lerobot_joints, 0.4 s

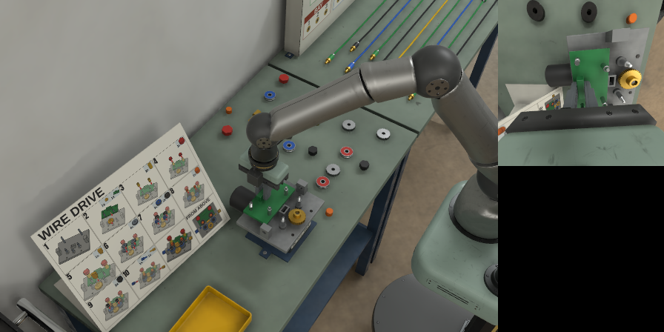R joints -31 32 3 92 -2 56 124, 504 299 121, 0 0 -100, -100 0 0, 12. Torso joints 481. Base. Camera 43 991 1249, 37 -51 -78, -82 -58 -1
{"j1.pos": -30.7, "j2.pos": 31.7, "j3.pos": 2.8, "j4.pos": 92.2, "j5.pos": -1.7, "j6.pos": 56.1, "j7.pos": 124.3, "grip.pos": 11, "t1.pos": 480.5, "forward.pos": 0.0, "left.pos": 0.0, "turn_left.pos": 0.0}

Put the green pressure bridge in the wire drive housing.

{"j1.pos": -30.8, "j2.pos": 32.4, "j3.pos": 2.7, "j4.pos": 92.7, "j5.pos": -1.7, "j6.pos": 55.0, "j7.pos": 124.4, "grip.pos": 0, "t1.pos": 480.6, "forward.pos": 0.0, "left.pos": 0.2, "turn_left.pos": 0.0}
